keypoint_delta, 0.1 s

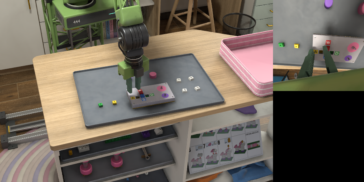R -13 956 1189, 0 100 0, 82 0 57, 27. Base. Camera 1004, 0 63 78, 100 0 0

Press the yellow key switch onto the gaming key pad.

R480499492509500490490500510 B500500500
